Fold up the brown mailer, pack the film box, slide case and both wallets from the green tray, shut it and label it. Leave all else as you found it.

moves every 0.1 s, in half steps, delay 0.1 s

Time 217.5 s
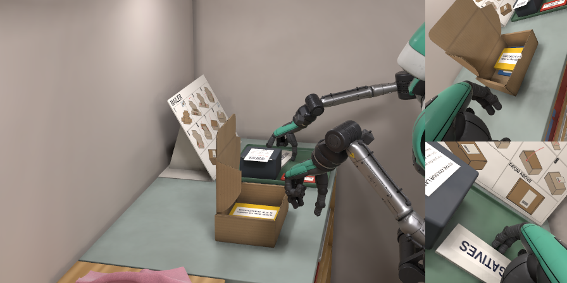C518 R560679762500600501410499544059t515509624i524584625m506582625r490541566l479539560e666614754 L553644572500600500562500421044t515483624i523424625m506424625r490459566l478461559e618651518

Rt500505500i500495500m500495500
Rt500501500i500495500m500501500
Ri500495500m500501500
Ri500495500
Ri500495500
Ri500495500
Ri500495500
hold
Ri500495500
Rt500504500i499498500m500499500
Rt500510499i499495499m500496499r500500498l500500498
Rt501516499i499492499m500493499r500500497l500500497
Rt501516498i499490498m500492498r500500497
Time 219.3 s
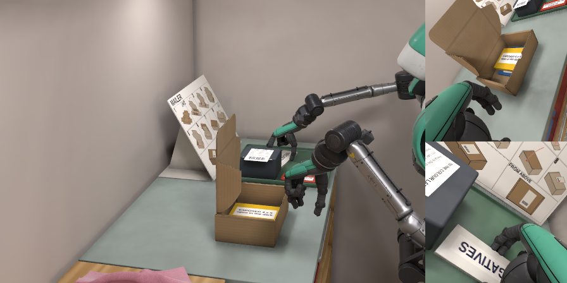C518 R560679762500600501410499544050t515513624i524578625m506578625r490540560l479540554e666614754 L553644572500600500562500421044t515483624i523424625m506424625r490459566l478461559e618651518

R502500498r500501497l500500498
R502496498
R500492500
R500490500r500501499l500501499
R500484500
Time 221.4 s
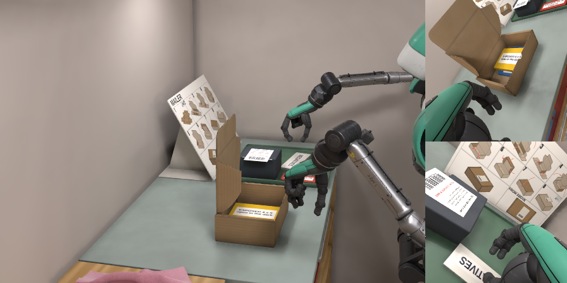C518 R571658746500600500406499535026t516528623i523569624m506570623r490543556l478542551e678608754 L553644572500600500562500421044t515483624i523424625m506424625r490459566l478461559e618651518

R475496395498494500500t499494502i500502501m500502502r500498510l501497509
R481498433t499496502i501500501m500499502
R492500473500498498500t499497502i501499501m500498501
Rt500503501
Rt500504500i500496500m500496500
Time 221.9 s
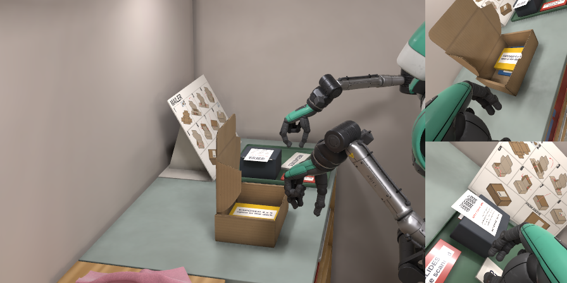C518 R567657729500600500405500532023t515528624i524566625m506566625r490541565l479539560e669611755 L553644572500600500562500421044t515483624i523424625m506424625r490459566l478461559e618651518

Rt500504500i500496500m500496500
Rt500504500i500496500m500496500
Rt500504500i500496500m500496500
Rt500504500i500495500m500496500
Rt500504500i500495500m500496500
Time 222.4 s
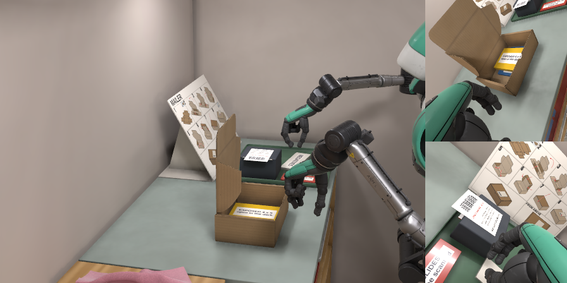C518 R567657729500600500405500532011t515534624i524560625m506560625r490541566l479539560e669611755 L553644572500600500562500421044t515483624i523424625m506424625r490459566l478461559e618651518

Rt500504500i500495500m500496500
Rt500504500i500495500m500496500
Rt500504500i500495500m500496500
R503500508500502500500t500494500i500507500m500505500
R508506531500504500500t499488500i500516501m500512500
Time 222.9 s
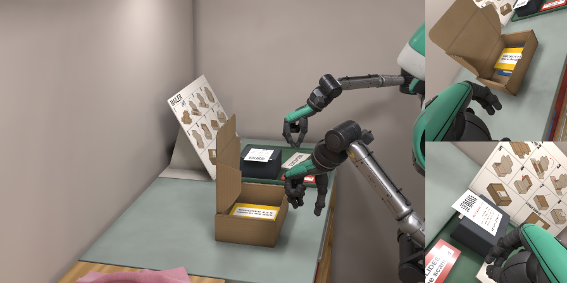C518 R567657729500600500405500532000t516540624i524552626m506554625r490541566l479539560e669611755 L553644572500600500562500421044t515483624i523424625m506424625r490459566l478461559e618651518

R512510554498506502500t500483500i500518500m500517500
R515512565498508502500t500482500i500518499m500518500
R515512565498508502500t500482500i500517499m500517500
R515512565498508500500t500483500i500517500m500516500
R514516561498508500500
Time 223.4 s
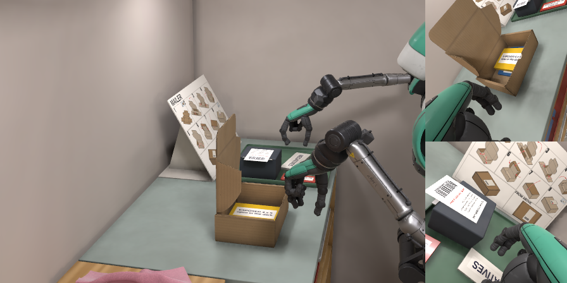C518 R570660745500600499407500538056t515512625i524583625m506583625r490541566l479539560e677608754 L553644572500600500562500421044t515483624i523424625m506424625r490459566l478461559e618651518

R508528544498506502500
R504540529500506502500
R501544522500506500500
R501544520500506500500
R501544520498506502500
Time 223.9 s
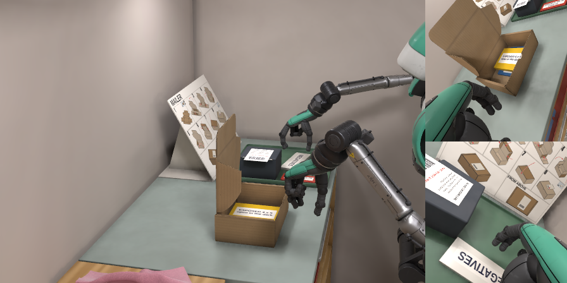C518 R571668752499600498409500542067t515506625i524588626m506588625r490541566l479539560e678608754 L553644572500600500562500421044t515483624i523424625m506424625r490459566l478461559e618651518

R501536518
R501520510
R501506504
hold
hold
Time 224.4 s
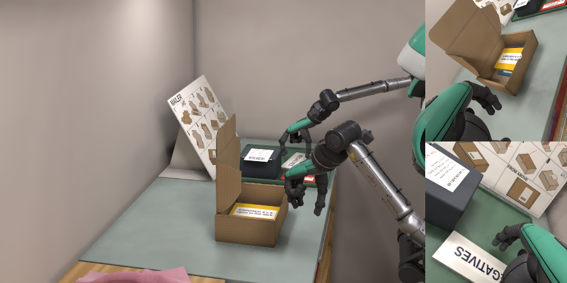C518 R571674756498600497410500544067t515506625i524588626m506588625r490541566l479539560e678609754 L553644572500600500562500421044t515483624i523424625m506424625r490459566l478461559e618651518

R501514496500502500500
R501526494
R499526494500502500500
R500514500
R500510500
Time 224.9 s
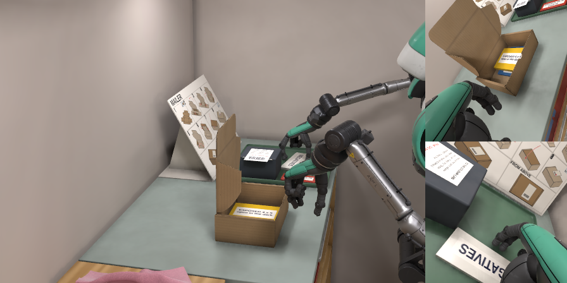C518 R571678755498600497411500545067t515506625i524588626m506588625r490541566l479539560e677610754 L553644572500600500562500421044t515483624i523424625m506424625r490459566l478461559e618651518

R502508500
hold
R500504500
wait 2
Rt500503500i500498500m500497501
Rt500505500i500496500m500495501
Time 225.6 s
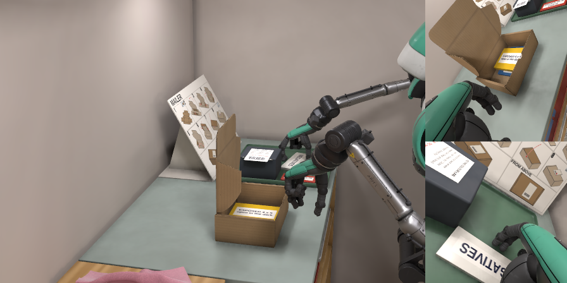C518 R571680755498600497411499545067t515506625i524588626m506587625r490541566l479539560e676610754 L553644572500600500562500421044t515483624i523424625m506424625r490459566l478461559e618651518

Rt500505500
Rt500504500i500496500m500495500
Rt500504500i500495500m500495500
Rt500504500i500495500
Rt500504500i500495500
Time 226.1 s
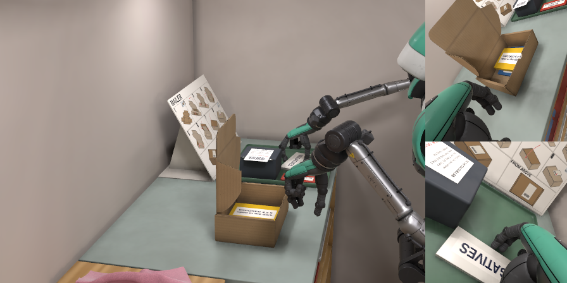C518 R571679755497600497411499545055t515513625i524580626m506586625r490541566l479539560e676610754 L553644572500600500562500421044t515483624i523424625m506424625r490459566l478461559e618651518

Rt500499500i499500500
Rm500495500
Ri500499500m500499500
Rt500505500i500497500m500498500l500500499
Rt500508499i500495499m500496499r500500497l501500497
hold
Rr500500497l501501497
Rt500507500i499494500r500500497l501500497
Rm500498501l500500498
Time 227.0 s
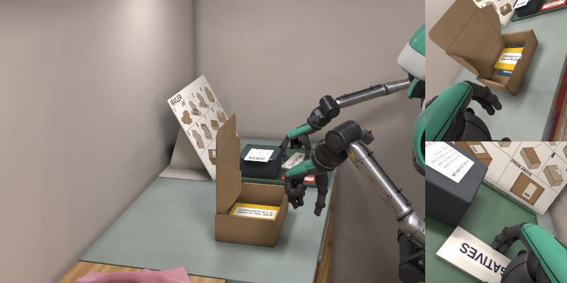C518 R571680755498600497411500545053t515514624i524580625m506583624r490541563l479539557e676611754 L553644572500600500562500421044t515483624i523424625m506424625r490459566l478461559e618651518

Rr500501497l500500498
R502502500
R502500500
R504496501t501507499r500501498l500501499
R506494501
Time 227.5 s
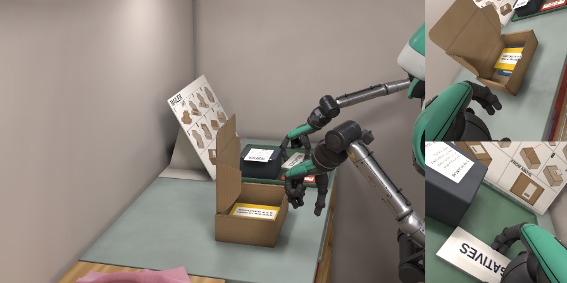C518 R571679755498600497411499545052t515514625i523580626m506582625r490541559l479540554e677610754 L553644572500600500562500421044t515483624i523424625m506424625r490459566l478461559e618651518

R506492501
R510488497500498500500
R515486494502496498500
R519486493502496498500
R522486491500496500500
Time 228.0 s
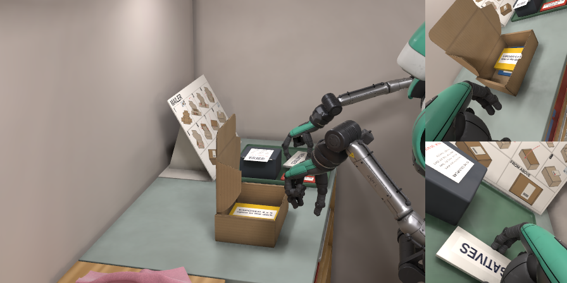C518 R574677754499600497410500544052t515514624i523580626m506582625r490542558l478540553e679609753 L553644572500600500562500421044t515483624i523424625m506424625r490459566l478461559e618651518

R522488491500494500500
R519488493
R513492496
hold
hold
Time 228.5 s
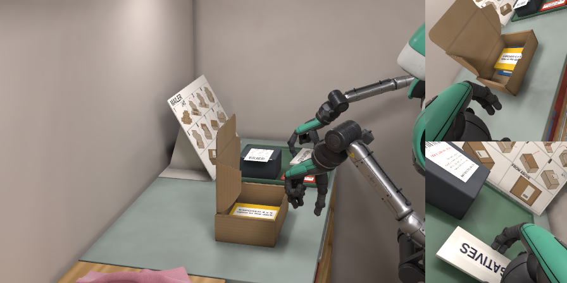C518 R578674753499600498409500541052t515514624i523580626m506582625r490542558l478540553e684606752 L553644572500600500562500421044t515483624i523424625m506424625r490459566l478461559e618651518

hold
R502494488500496498500
R502486474
R498478457500494500500
R494474447500492500500
R485470433500492500500
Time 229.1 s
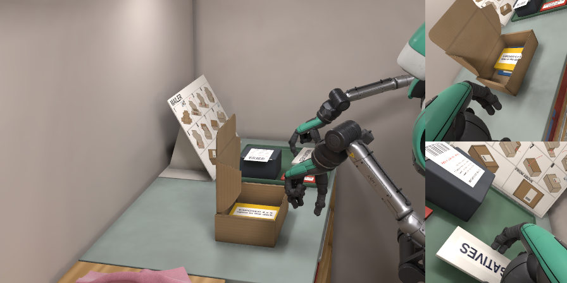C518 R579672748500600498408500539052t515514624i523580626m506582625r490542558l478540553e684606752 L553644572500600500562500421044t515483624i523424625m506424625r490459566l478461559e618651518

R481468424502492500500
R477466422502492500500
R477468420500492500500
R473470417500492500500
R470474413500492498500
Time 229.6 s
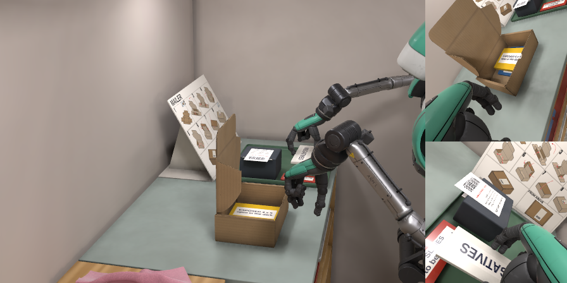C518 R574664729499600499405500532052t515514624i523580626m506582625r490542558l478540553e677609754 L553644572500600500562500421044t515483624i523424625m506424625r490459566l478461559e618651518

R466476412502494498500e421520505
R464478412502494500500e413520498
R462480412502494500500e410522493
R462486412e403528484
R460492411500496500500e402524478
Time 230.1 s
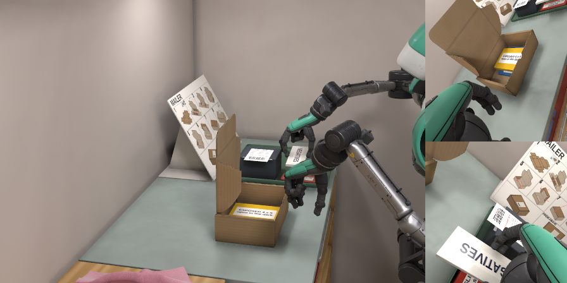C518 R565659707500600500404500527052t515514624i523580626m506582625r490542558l478540553e657615754 L553644572500600500562500421044t515483624i523424625m506424625r490459566l478461559e618651518

R458494411e403520470
R458498411e404518462
R456496411e404516454
R458500411500498502500t502507499m500499499l500501499e410514449
R458498413e417510446
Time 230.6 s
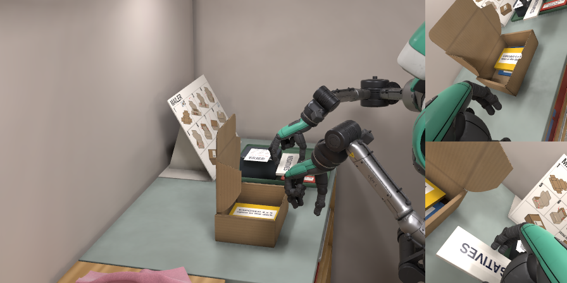C518 R555657685500600500403500525052t515514624i523580626m506582625r490542558l478540553e632620745 L553644572500600500562500421044t515483624i523424625m506424625r490459566l478461559e618651518

R458496413
R458498413500498500500
R456500413
R455502417
R457504419e443496429
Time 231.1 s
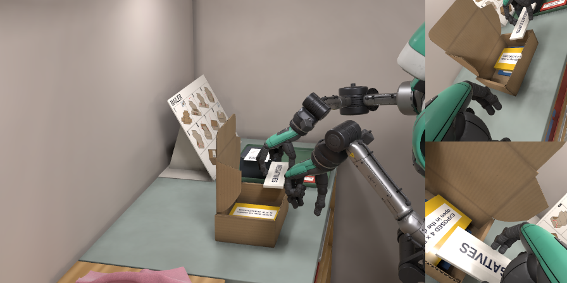C518 R544657662500600500403500524051t516514624i523580626m506581625r490542557l478541552e612622729 L553644572500600500562500421044t515483624i523424625m506424625r490459566l478461559e618651518

R457504419e450494428
R455502419e455494423
R457502421e463496422
R463508436e473498435
R472512454
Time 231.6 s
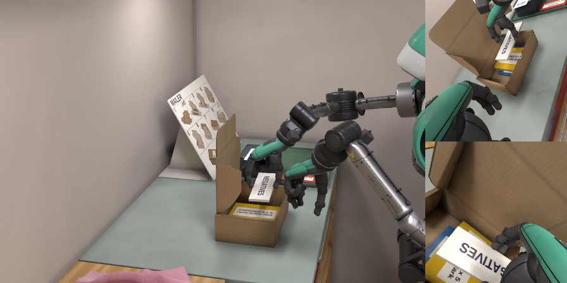C518 R533658642501600501403500524051t516514624i523580626m506581625r490542557l478541552e599621710 L553644572500600500562500421044t515483624i523424625m506424625r490459566l478461559e618651518

R485508478
R495502493
hold
Rt500507500i500493499
R500502500
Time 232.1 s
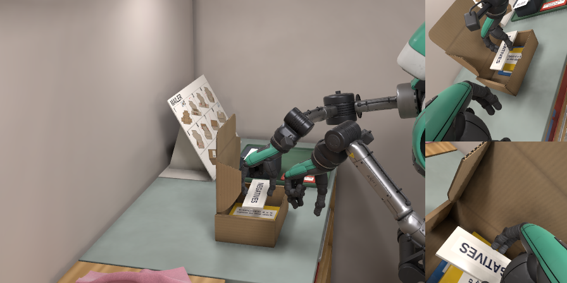C518 R529660635500600500403500524051t516514624i523580626m506581625r490542557l478541552e597622703 L553644572500600500562500421044t515483624i523424625m506424625r490459566l478461559e618651518

R498520498
R496542497500502500500i500495499m500499500
R494552497
R494550497500502500500
R496538497
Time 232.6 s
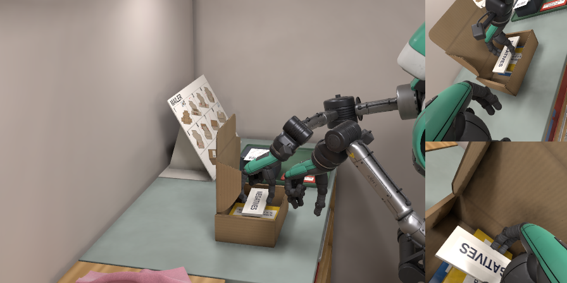C518 R528667635500600500403500524051t515514624i524580625m506581625r490542557l478541552e597625702 L553644572500600500562500421044t515483624i523424625m506424625r490459566l478461559e618651518

R498524500
R500514500
R500512500
R500508500
hold
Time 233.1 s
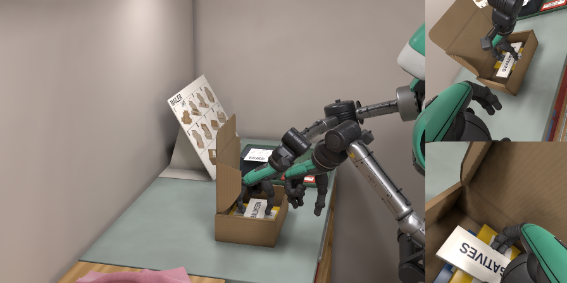C518 R527674635500600500403500525051t515514625i524580625m506581625r490542557l478541552e598628701 L553644572500600500562500421044t515483624i523424625m506424625r490459566l478461559e618651518

hold
Rt501505500i499496500
Rt500502500i500499500
R500500500t500499500i500501500m500501500
R500498500i500501500m500502500
R500494500t500498500i500502500m500503500
R502484500t500497500i500502500m500503500e497488506
R506456501500498502500t500493500i500506500m500505500r500500501l500499501e496476512
R514434504500492500500t500493500i500506500m500505500r500500503l501498503
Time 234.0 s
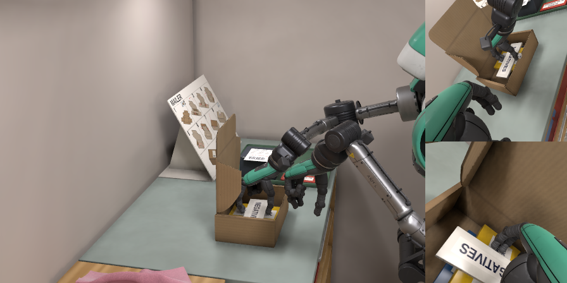C518 R527672635500600500403500525057t515512625i524582625m506584625r490542557l478541552e597627701 L553644572500600500562500421044t515483624i523424625m506424625r490459566l478461559e618651518

R526434518500482500500r500499504l500499502
R537450538500474500500i499502500m500501501l501498503
R546466557500468500500r500500502l501498503
R553476568500462498500r500500502
R556484573500460498500r500500502e563494598
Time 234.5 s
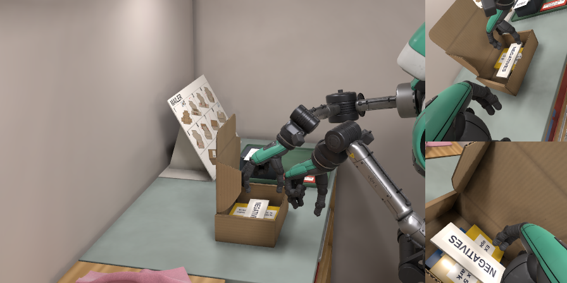C518 R534659641499600500400499509069t515505625i524589625m506589625r490541562l479538556e601622714 L553644572500600500562500421044t515483624i523424625m506424625r490459566l478461559e618651518

R555486570498460500500r500500502l500500501e570492593
R553492564498460502500r500500502
R550502558498458502500l500501501
R549506555498458502500
R547506555495460503500r500499501l500501501
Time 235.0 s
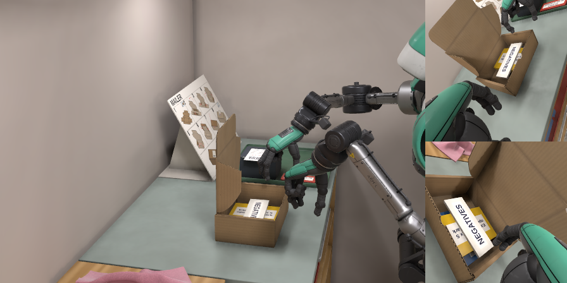C518 R548657658498600499404498474069t515505625i523589625m506589626r490541565l479538558e619622736 L553644572500600500562500421044t515483624i523424625m506424625r490459566l478461559e618651518

R547506555495460503500
R547506555495460503500l500500501
R547506555495460503500
R547506555495460503500
R547504555495460503500
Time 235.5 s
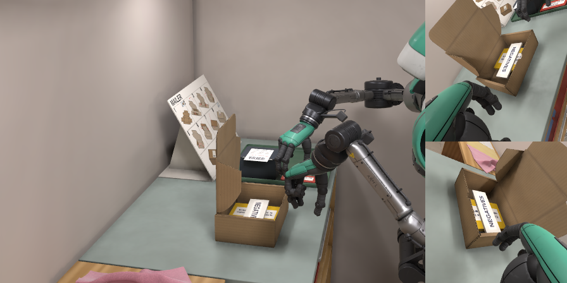C518 R560658672495600495419493442069t515505625i523589625m506589626r490540566l478539559e640621749 L553644572500600500562500421044t515483624i523424625m506424625r490459566l478461559e618651518

R547506555495460503500
R545510555495458503500
R545518555497458504500
R545534555498460502500
R545548555498460500500
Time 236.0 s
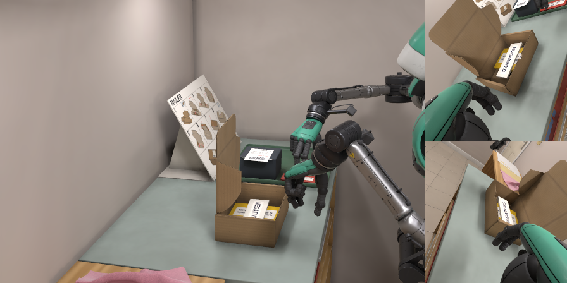C518 R571660685493599490445488417069t515505625i523589625m506589626r490540566l478539559e658618754 L553644572500600500562500421044t515483624i523424625m506424625r490459566l478461559e618651518

R545558555500458498500
R541554550500460498500
R528536532500476498500
R512514512500490500500
R502502500
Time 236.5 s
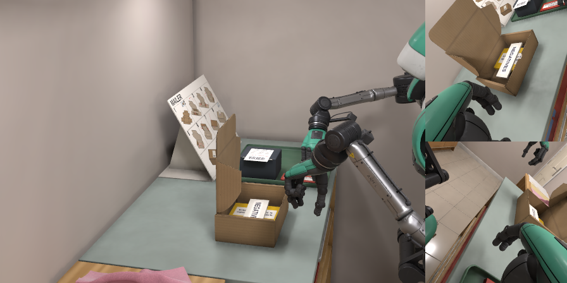C518 R581672698496599488473487404069t515505625i523589625m506589626r490540566l478539559e664618754 L553644572500600500562500421044t515483624i523424625m506424625r490459566l478461559e618651518

hold
R498502500
R496516497
R497530495
R498528498
